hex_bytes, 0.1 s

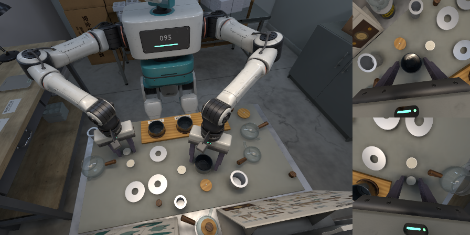R -238 621 305, 0 100 0, -95 0 -33, 50. L 79 607 244, -6 98 -16, -93 0 35, 86. Base. Camera 648, -4 79 61, 100 4 0

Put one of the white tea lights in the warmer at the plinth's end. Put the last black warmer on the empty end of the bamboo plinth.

800800800800800800C478008008008008008007E3800800800
